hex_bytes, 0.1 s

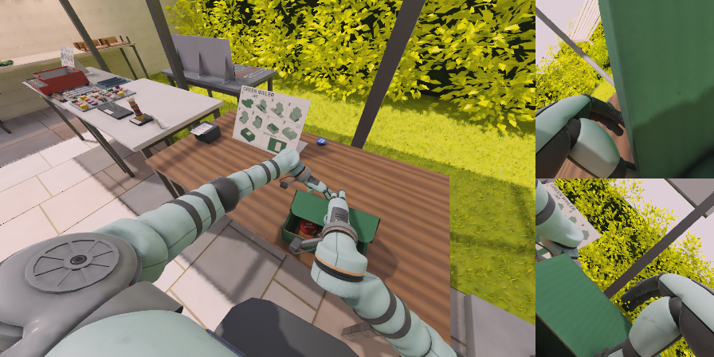R 158 409 266, 20 84 50, 31 -54 78, 65, tips 13 0 104, 18 78 105, 3 79 105. L 182 561 406, 25 95 -19, -85 31 43, 50, tips 13 -8 105, 18 -71 105, 3 -70 105. Base. Head 26 42. Camera 620, -2 72 69, 100 3 0

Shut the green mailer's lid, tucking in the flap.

7FB7F980B80080080030180080080080080080080080080080080080080080080061C800800800800800800800800800800800800800800
